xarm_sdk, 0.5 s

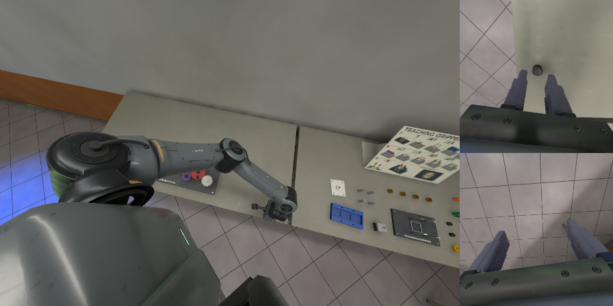R 20 -441 96, 0 0 -100, 0 100 0, 94. L 356 -68 51, 0 0 -100, 85 52 0, 31. Base. Head 54 69. Camera 193 45 929, 21 29 -93, 81 -59 0
right.set_servo_cartesian([19.8, -441.2, 95.5, -179.9, 0.0, 180.0])
right.set_gripper_position(850)
left.set_servo_cartesian([356.4, -67.6, 51.0, -179.7, 0.0, 121.3])
left.set_gripper_position(280)
base.move(0.0, 0.0, 0.0)
head.move(54.1, 68.8)

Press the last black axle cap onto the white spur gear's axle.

right.set_servo_cartesian([20.2, -440.3, 95.1, -180.0, 0.0, 180.0])
left.set_servo_cartesian([356.5, -66.0, 39.0, -179.9, 0.2, 121.3])
head.move(53.9, 68.8)
